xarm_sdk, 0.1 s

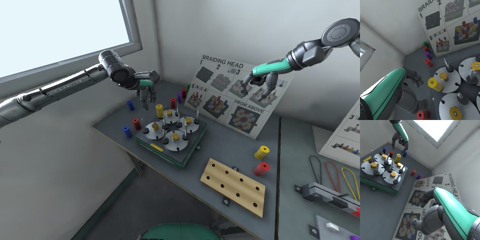R 537 -259 220, -1 0 -100, 70 71 -1, 37, tips 15 21 124, 24 73 125, 6 73 125, -10 40 66, -21 39 59. L 572 142 151, 0 0 -100, -98 21 0, 38, tips 15 -20 125, 24 -73 125, 7 -73 125, -10 -40 66, -22 -40 59. Base. Head 1 36. Camera 155 1 469, 71 1 -71, 2 -100 0
right.set_servo_cartesian([537.1, -259.4, 219.6, -179.7, -0.2, 135.3])
right.set_gripper_position(328)
right.move_thumb(15.3, 20.8, 123.9)
right.move_index(23.6, 72.8, 125.1)
right.move_middle(6.3, 73.1, 125.1)
right.move_ring(-9.8, 40.3, 65.8)
right.move_little(-21.5, 39.1, 59.4)
left.set_servo_cartesian([571.7, 141.6, 150.7, 179.9, -0.1, -102.0])
left.set_gripper_position(339)
left.move_thumb(15.2, -20.1, 124.7)
left.move_index(23.8, -73.5, 125.4)
left.move_middle(6.6, -73.4, 125.4)
left.move_ring(-9.9, -40.5, 65.6)
left.move_little(-21.6, -39.6, 59.0)
base.move(0.0, 0.0, 0.0)
head.move(1.0, 36.0)

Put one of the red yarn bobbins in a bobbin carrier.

right.set_servo_cartesian([537.3, -258.8, 219.9, -179.6, -0.1, 135.3])
right.set_gripper_position(330)
right.move_thumb(15.4, 20.6, 124.0)
right.move_middle(6.3, 73.1, 125.0)
right.move_ring(-9.9, 40.4, 65.5)
right.move_little(-21.2, 39.3, 59.2)
left.set_servo_cartesian([567.5, 185.7, 129.1, 179.7, -0.1, -93.8])
left.set_gripper_position(342)
left.move_thumb(15.3, -20.1, 124.7)
left.move_index(23.7, -73.5, 125.4)
left.move_ring(-9.9, -40.0, 65.9)
left.move_little(-21.3, -39.6, 58.7)
base.move(0.0, 0.2, 0.0)
head.move(1.1, 36.0)
